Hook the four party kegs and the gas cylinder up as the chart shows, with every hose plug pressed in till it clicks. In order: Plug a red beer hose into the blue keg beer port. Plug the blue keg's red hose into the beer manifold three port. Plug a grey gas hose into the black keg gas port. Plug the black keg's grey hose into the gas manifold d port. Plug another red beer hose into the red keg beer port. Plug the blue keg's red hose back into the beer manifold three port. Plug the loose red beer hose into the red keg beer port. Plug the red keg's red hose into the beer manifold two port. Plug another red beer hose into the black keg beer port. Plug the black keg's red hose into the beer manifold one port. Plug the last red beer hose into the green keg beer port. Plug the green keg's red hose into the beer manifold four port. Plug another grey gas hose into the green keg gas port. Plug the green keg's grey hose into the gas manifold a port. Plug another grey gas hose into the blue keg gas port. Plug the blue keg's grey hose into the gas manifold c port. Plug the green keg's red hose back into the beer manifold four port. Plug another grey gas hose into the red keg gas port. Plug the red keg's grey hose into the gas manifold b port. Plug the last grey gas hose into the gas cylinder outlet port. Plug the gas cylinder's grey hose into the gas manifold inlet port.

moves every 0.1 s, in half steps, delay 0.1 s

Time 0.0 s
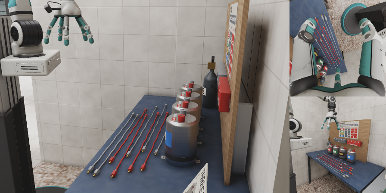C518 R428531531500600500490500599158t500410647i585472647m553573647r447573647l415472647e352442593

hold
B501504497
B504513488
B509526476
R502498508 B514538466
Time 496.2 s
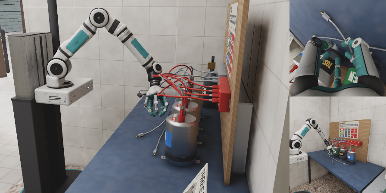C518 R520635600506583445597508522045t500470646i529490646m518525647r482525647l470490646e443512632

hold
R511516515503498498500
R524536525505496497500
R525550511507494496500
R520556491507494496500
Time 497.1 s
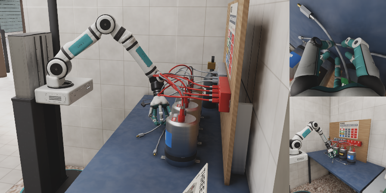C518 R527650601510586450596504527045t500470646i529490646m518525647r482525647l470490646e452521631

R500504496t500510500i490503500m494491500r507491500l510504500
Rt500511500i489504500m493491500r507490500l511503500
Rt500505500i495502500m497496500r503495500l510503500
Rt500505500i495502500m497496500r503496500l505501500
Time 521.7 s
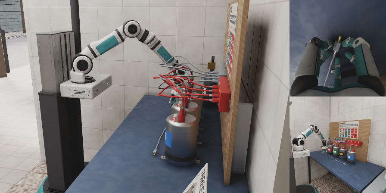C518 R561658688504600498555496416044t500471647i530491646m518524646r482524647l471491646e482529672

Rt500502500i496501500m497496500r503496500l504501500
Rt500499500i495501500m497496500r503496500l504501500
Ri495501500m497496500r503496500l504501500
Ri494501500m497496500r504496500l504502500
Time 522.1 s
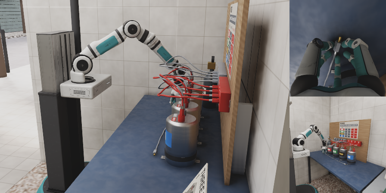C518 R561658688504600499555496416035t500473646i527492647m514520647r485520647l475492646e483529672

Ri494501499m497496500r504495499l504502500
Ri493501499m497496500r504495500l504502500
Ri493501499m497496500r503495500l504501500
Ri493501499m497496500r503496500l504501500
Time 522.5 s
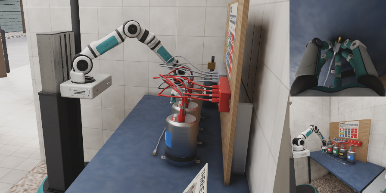C518 R561658688504600499555496416027t500472646i524494648m511516647r489515647l480494646e483529672

Ri492501499m497495500r503495499l499500500
Ri492501499m497495500r504494499l499500500
Ri492501499m497495500
R496504498i491501499m496495500r503495500
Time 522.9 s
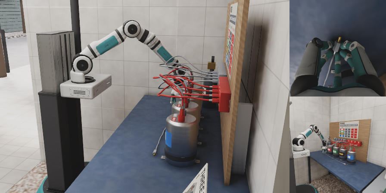C518 R562658688505600498555496416021t500471647i521495648m508511647r492511647l479493647e482529672

Ri491501498m496495499r500499499
Ri490501498m495494501
Ri490502498m495494501
Ri490501498
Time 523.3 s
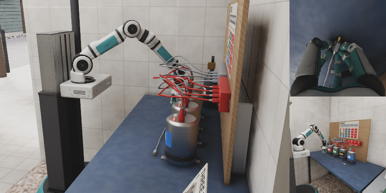C518 R562657688505600499555496416018t500471647i518496649m505506649r492510647l478492647e482529672

Ri490501498m498499498
R495504499i488502499l502502499
R494498497i488502500
R494484497i487502498
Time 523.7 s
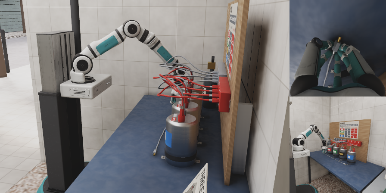C518 R562657688505600498555496416017t500470647i514498651m504506649r491510647l477492648e482529672

R495468496i486502496
R497444499t500504498i486502493m497495497r504496497l506503497
R497434499t500510496i478505488m492488492r509489492l514505493
R497448499t500515493i471507481m488481485r514484486l521507488
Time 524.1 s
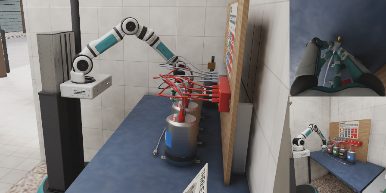C518 R561649687505600498554496416016t500471646i510499651m501506648r490510647l478493647e480525672

R499472498t500516493i471507480m489480484r516483485l522507487
R499488498
hold
Rt500511495i474506484m492485489r513487489l516507491
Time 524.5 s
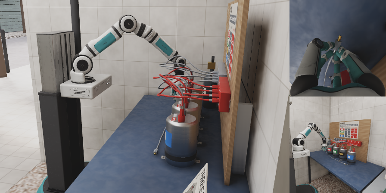C518 R561643687504600498554496416009t500477645i510499651m499502646r491507645l482492646e477521671

Rt500507497i475506486m492487492r512489491l514507492
Rt500508496i473506485m492486491r513488490l515507491
Rt500509496i472507483m491484489r514487489l516508490
Rt500510495i470507482m490483488r514486488l517508490
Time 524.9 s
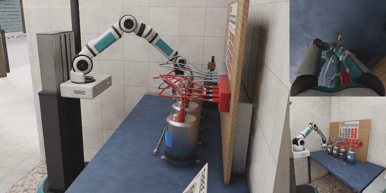C518 R561643687504600498554496416008t500477645i510499652m499502647r491507646l482492646e477521671

Rm490484488
R497502499t500506497i477505488m494489493r511492492l511506494
R497520499t500502499i484503492m498495497r508496496l506505497
R497540499
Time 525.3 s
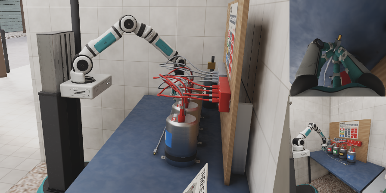C518 R561644687505600498554496416009t500477645i510499652m498500646r489506646l485493644e477521671

R499548498i483504491m498494497
R499546498t500503499i483504492r508494495l503503498
R497538499t500499500i494501496m505503501r503501497l497501500
R497526499t500494501i512495498m516519503r495512500l487498502
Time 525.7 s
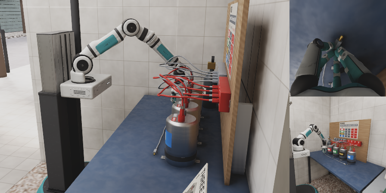C518 R561655687504600498554496416010t500476645i509498651m498500646r489507647l486494644e481527672

R497512499t500490501i523491496m522527501r490519500l482496503
Rt500490502i524490498r491518501l480495504
Rt500492501i520492497m513517500l482495504
Rl482495504
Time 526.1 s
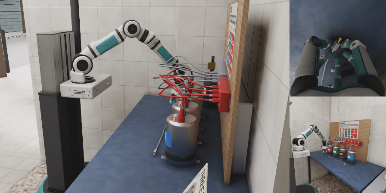C518 R562657688504600498554496416046t500466647i528491648m516523647r481525647l476492643e482528672

Rt500499500i503499498r499502500l483495504
Rt500502500l484495504
Ri498500500l486496504
R496500498t500503499l486496504
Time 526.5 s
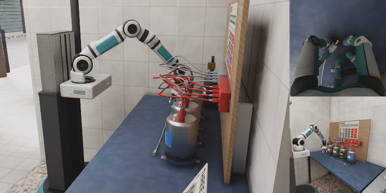C518 R562657688504600498554496416054t500464647i534489646m520528647r480528647l469490644e482528672

R496490498l487496505
R496474498m500500499
R496454498l491496503
R496442498l501499500
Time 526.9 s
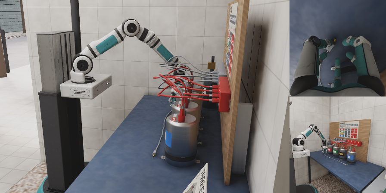C518 R561653687504600498555496416053t500466646i533489646m520528647r480528647l457487649e481527672

R497448499l509502498
R499462498t500500501l510503498
R500480500l508503498
R497492499
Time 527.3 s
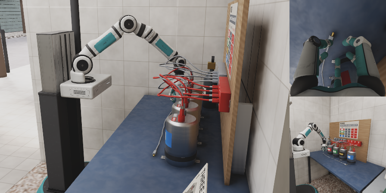C518 R561643687505600498554496416053t500466647i533489646m520528646r480528647l464488648e477522671

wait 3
R499498498
hold
hold
R495502499
R478516494502506499500
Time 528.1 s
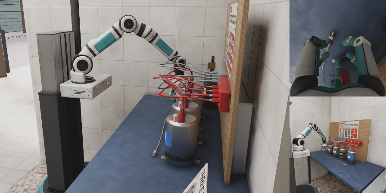C518 R561643687504600498554496416053t500466647i533489646m520528646r480528647l467489647e477521671

R462532490502512499500
R466544490500514500500
R481550495500512500500
R492546498500508500500
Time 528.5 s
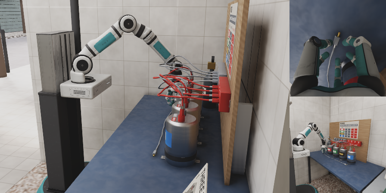C518 R555651686504600498547496412053t500466647i533489646m520528646r480528647l467489647e477521671

R497534499
R499516498
hold
Rt500499500
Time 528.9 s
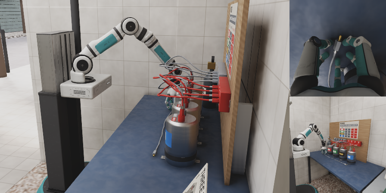C518 R555657686504600498545497411053t500466647i533489646m520528646r480528647l467490647e480525672

Rt500502500i500501501m500499501r501498500l502500500
Rt500506500i497502501m498496501r503496500l505501500
R497502499i496502500
Rt500506500i495502500m496495500r503496500l505502500
Rt500505500i494502500m496495499r503496500l504502500
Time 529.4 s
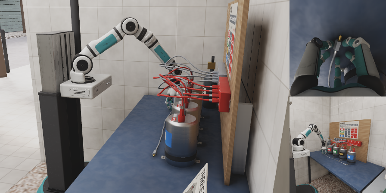C518 R555658686504600498545497411045t500471647i530490647m519525647r482525647l471490646e480525671

Rt500505500m496495499r503496500l504502500
Rt500499500i494501500m496495500r503496500l505501500
Ri493501499m497496500r503495500l505501500
Rt500498500i492501499m497496500r504495500l505501500
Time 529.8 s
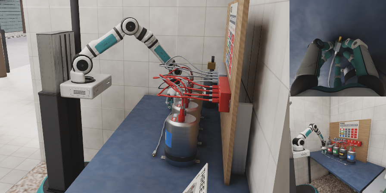C518 R555658686504600498545497411035t500474647i527493648m514519647r485521647l476492647e480525672

Ri492501499m497495500r504495500l505502500
Ri492501499m497496500r504495500l505502500
Ri492501499m497496500r504495500l505502500
Ri491501499m496495500r504495500l501500500
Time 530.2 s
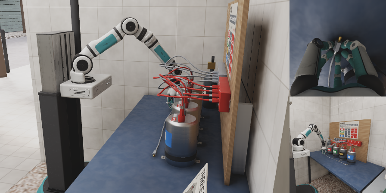C518 R555658686505600498545497411027t500472647i524494648m511515647r489515647l480494647e480525671

R496502498i491501498r504494499
Ri490501498m496495499r504493498
Rm496495499r504493498
Ri490501498m496495499r504494499
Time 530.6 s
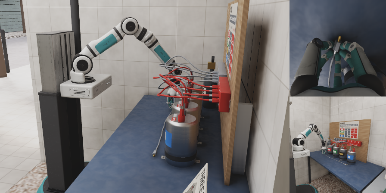C518 R555657686505600498545496411020t500471647i520496649m507510647r492511648l480493647e480525671

Ri490501498m497496500r504494500
Ri490501498m496494502r501498499
Ri489501498m495494501r501499498
Ri489501498m494493499
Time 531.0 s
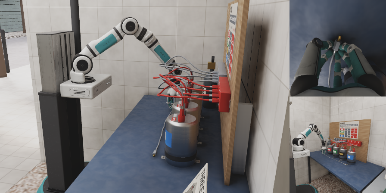C518 R556657686505600498545496411017t500470648i517497649m506506650r493509649l479492648e480525671

Ri487502499m497498498
Ri486502498
Ri486502497
Ri487502495
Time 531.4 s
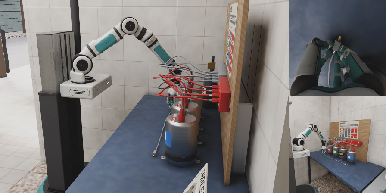C518 R556657686505600499545496411016t500471647i513499652m503506650r491509648l479492648e479524671

Rt500508497i483503491m494490494r508492494l511505495
Rt500513494i475506485m489483488r513485488l518507490
Rt500517492i468508479m485478483r516480483l524509485
Rr516481484
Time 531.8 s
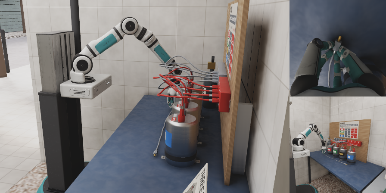C518 R556657686505600499545496411013t500473646i512499652m502504649r492508647l480492647e479524671

Rl521509487
hold
hold
hold
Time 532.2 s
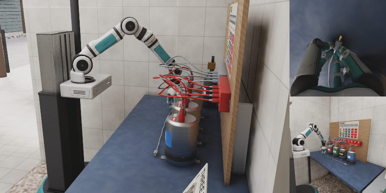C518 R556657686505600499545496411010t500475646i511499652m501503648r492507647l482492647e479524671

hold
hold
hold
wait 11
R492506495
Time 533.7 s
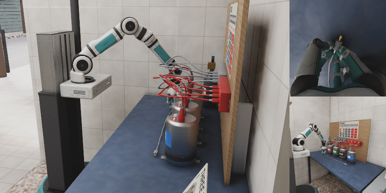C518 R556657686505600499545496411010t500475646i511499652m501503648r492507647l482492647e479524671

R492500495
R494486497
R496466498
R497444499t500509496i475505486m491486490r511488490l515507492
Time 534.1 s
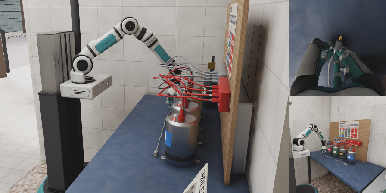C518 R555656686504600498545496411010t500475646i511499651m501503648r492507647l482492647e479524671

R497434499
R497448499
R499470498i475505486
Rt500510496
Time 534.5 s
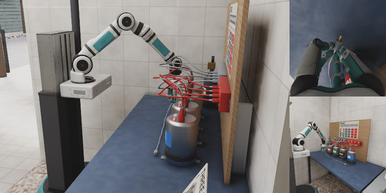C518 R555644686505600498545496411011t500474646i512499652m501503649r492507647l482492647e474518670

R499496498
hold
hold
R473500502t500515493i468507480m486480484r515482485l521510487
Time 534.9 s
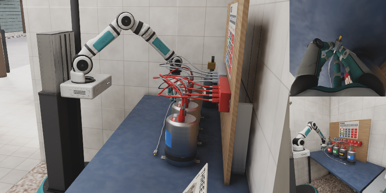C518 R555643686504600498545496411011t500474646i512499652m502503649r492507647l482492647e473517670

R445502505501500502500t500516492i466508477m485478482r516481483l523510485
R414500507500498504500t500516492i465508477
R390502507499498505500t500516492m485478481r517480482l523510485
R376502506500498507500
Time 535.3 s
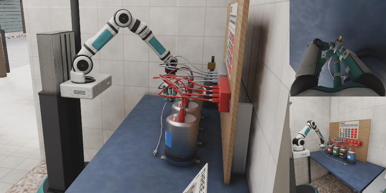C518 R544644687503600498546497411010t500475646i511499652m501503648r492507647l482492647e468513670

R370498507500498507500t500517491i464509475m484476480r518479481l525511483
R370492507500500507500
R373484512500500507500t500519489i461510471m482474476r519477477l528512480
R389462528503500501500t500521488i458511468m480471472r521475474l530513478
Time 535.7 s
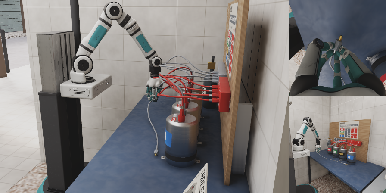C518 R516643689499600498547498412009t500475646i511499652m501503649r492507647l482492647e454503671

R411440546506498494500t500522487i457511465m479470470r522474472l531514476
R444420563508498490500
R473406576510498489500i457511466
R473402581508496493500
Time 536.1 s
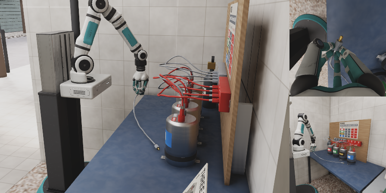C518 R497632698503600501548500412009t500476645i511500651m501503648r492507647l482492646e434494668

R457402576506494499500
R441404569505494504500
R429406560502494508500
R422408553502496511500
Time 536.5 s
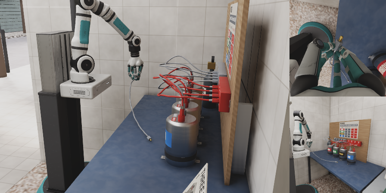C518 R488611715505600505551502414009t500476645i511500651m501503648r492507647l482492646e417490662

R418406546502498511500
R420404542502500511500
R431404541504506511500
R482418541512522512500
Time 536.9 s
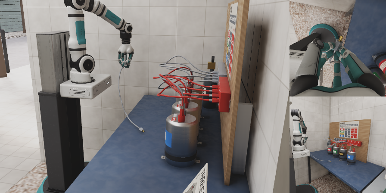C518 R470591726499600506552506415009t500476645i511500651m501503648r492507647l482492646e406490652

R542434540518540510500
R591458525516552511500
R618480503514556512500t500519490i460510470m481472474r520476476l529512479
R628494485516554511500t500521488i457511466m480470470r522474472l531513476
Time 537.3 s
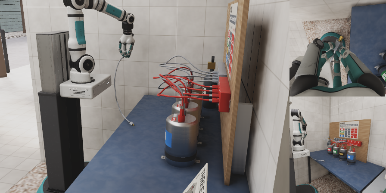C518 R476577734495598517527518405009t500476645i511500651m501503648r492507647l482492646e408490654

R628498473515550510500
R626500465515548510500
R626504461517546509500
R625506459517542506500
